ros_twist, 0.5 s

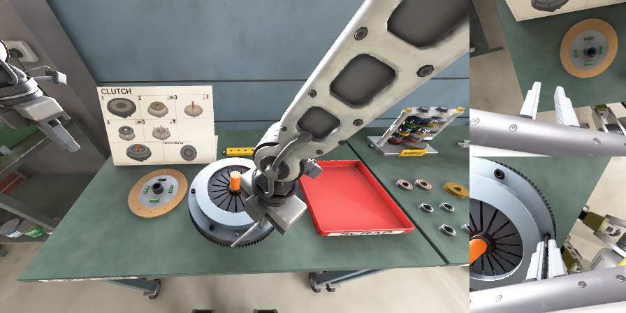R 268 -61 146, 0 0 -100, -78 -62 0, 5. L 419 419 233, 0 0 -100, -34 -94 0, 24. Base. Head 0 45. Camera 121 0 490, 71 0 -71, 0 -100 0

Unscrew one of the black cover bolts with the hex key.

right_twist: {linear: {x: 0.000, y: 0.000, z: -0.011}, angular: {x: 0.00, y: 0.02, z: 0.13}}
right_gripper: {position: 0.000}
left_twist: {linear: {x: 0.000, y: 0.000, z: 0.000}, angular: {x: 0.00, y: 0.00, z: 0.00}}
left_gripper: {position: 0.024}
cmd_vel: {linear: {x: 0.000, y: 0.000}, angular: {z: 0.000}}
head: {pan: 0.00, tilt: 0.00}
